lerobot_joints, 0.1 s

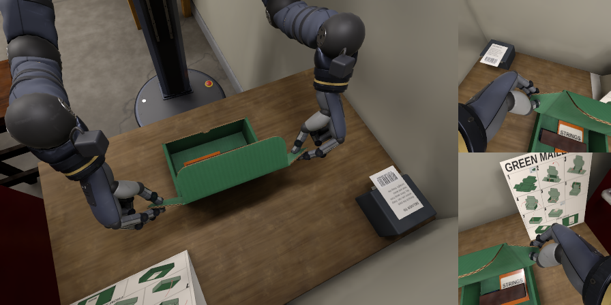R joints 50 16 -21 76 33 -80 66, 709 -150 173, 10 64 -76, 82 -48 -30, 0, tips 13 40 124, 23 51 126, 7 55 126, -10 40 58, -22 40 53. L joints 46 13 -15 80 26 -84 67, 700 156 174, 14 -64 -76, -79 -53 30, 0, tips 13 -40 124, 23 -52 125, 6 -55 126, -9 -40 59, -21 -40 53. Torso joints 704. Base. Camera 829 -73 631, -35 18 -92, 35 94 5
{"right_j1.pos": 49.7, "right_j2.pos": 16.3, "right_j3.pos": -21.3, "right_j4.pos": 76.0, "right_j5.pos": 32.8, "right_j6.pos": -80.3, "right_j7.pos": 66.2, "right_grip.pos": 0, "right_thumb_x.pos": 13.3, "right_thumb_y.pos": 40.1, "right_thumb_z.pos": 123.7, "right_index_x.pos": 23.1, "right_index_y.pos": 51.0, "right_index_z.pos": 125.6, "right_middle_x.pos": 7.3, "right_middle_y.pos": 54.7, "right_middle_z.pos": 125.8, "right_ring_x.pos": -9.6, "right_ring_y.pos": 40.2, "right_ring_z.pos": 57.8, "right_little_x.pos": -21.5, "right_little_y.pos": 40.4, "right_little_z.pos": 52.9, "left_j1.pos": 46.1, "left_j2.pos": 13.3, "left_j3.pos": -15.5, "left_j4.pos": 80.5, "left_j5.pos": 25.9, "left_j6.pos": -84.0, "left_j7.pos": 67.1, "left_grip.pos": 0, "left_thumb_x.pos": 13.2, "left_thumb_y.pos": -40.2, "left_thumb_z.pos": 123.5, "left_index_x.pos": 23.1, "left_index_y.pos": -51.8, "left_index_z.pos": 124.6, "left_middle_x.pos": 5.7, "left_middle_y.pos": -54.5, "left_middle_z.pos": 125.9, "left_ring_x.pos": -9.5, "left_ring_y.pos": -40.0, "left_ring_z.pos": 58.7, "left_little_x.pos": -21.1, "left_little_y.pos": -39.7, "left_little_z.pos": 53.4, "t1.pos": 704.1, "forward.pos": 0.0, "left.pos": 0.0, "turn_left.pos": 0.0}

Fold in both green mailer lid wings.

{"right_j1.pos": 48.0, "right_j2.pos": 16.0, "right_j3.pos": -24.2, "right_j4.pos": 82.7, "right_j5.pos": 25.6, "right_j6.pos": -83.3, "right_j7.pos": 76.4, "right_grip.pos": 0, "right_thumb_x.pos": 18.3, "right_thumb_y.pos": 55.1, "right_thumb_z.pos": 117.7, "right_index_x.pos": 21.8, "right_index_y.pos": 42.2, "right_index_z.pos": 121.6, "right_middle_x.pos": 5.3, "right_middle_y.pos": 43.7, "right_middle_z.pos": 119.8, "right_ring_x.pos": -9.7, "right_ring_y.pos": 40.6, "right_ring_z.pos": 57.0, "right_little_x.pos": -21.5, "right_little_y.pos": 41.4, "right_little_z.pos": 50.9, "left_j1.pos": 44.4, "left_j2.pos": 11.8, "left_j3.pos": -18.0, "left_j4.pos": 86.2, "left_j5.pos": 18.0, "left_j6.pos": -87.2, "left_j7.pos": 75.8, "left_grip.pos": 0, "left_thumb_x.pos": 17.0, "left_thumb_y.pos": -54.5, "left_thumb_z.pos": 118.2, "left_index_x.pos": 22.1, "left_index_y.pos": -47.4, "left_index_z.pos": 122.7, "left_middle_x.pos": 5.2, "left_middle_y.pos": -43.6, "left_middle_z.pos": 120.6, "left_ring_x.pos": -9.5, "left_ring_y.pos": -41.1, "left_ring_z.pos": 57.5, "left_little_x.pos": -21.0, "left_little_y.pos": -41.0, "left_little_z.pos": 52.0, "t1.pos": 703.3, "forward.pos": 0.0, "left.pos": 0.0, "turn_left.pos": 0.0}
